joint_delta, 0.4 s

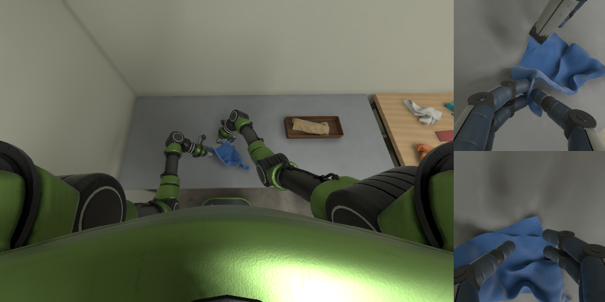R joints -19 21 53 41 -78 78, 515 4 866, 1 0 -100, 35 -93 1, 33, tips 0 -26 145, 12 25 147, -12 24 146. L joints 4 -4 83 54 -96 39, 436 102 897, 26 -40 -88, -58 -79 18, 0, tips 0 10 146, 12 -7 147, -12 -8 147. Torso joints 822. Base. Head 0 69. Camera 90 1 1802, 36 0 -93, 0 -100 0

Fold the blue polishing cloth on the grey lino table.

R499519448507524485501t500499501i500500500m500501500 L500500500500500500499t500489495i500508497m500509496 B500500500 E501500
